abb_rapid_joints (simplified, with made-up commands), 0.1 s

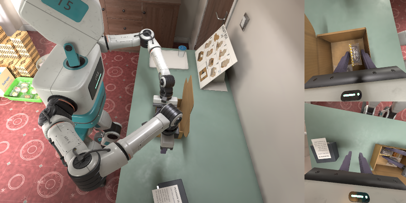R joints 118 44 -110 94 -71 89 -135, 482 -240 163, 0 0 -100, -3 100 0, 30. L joints 94 20 -105 88 -74 55 -27, 481 -35 31, 0 -41 -91, -100 -1 0, 48. Torso joints 332. Base. Camera 418 -590 927, -1 62 -78, 100 8 5
T_ROB_R: MoveAbsJ [118.1,44.2,-110.1,94.4,-70.6,88.9,-135.3], v10, fine, tool0;
T_ROB_R: g_MoveTo 29.6;
T_ROB_L: MoveAbsJ [94.3,20.4,-104.7,88.1,-74.1,55.3,-27.3], v10, fine, tool0;
T_ROB_L: g_MoveTo 47.8;
Set_torso [331.7];
Set_base [0.0,0.0,0.0];

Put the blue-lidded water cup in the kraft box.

! wait
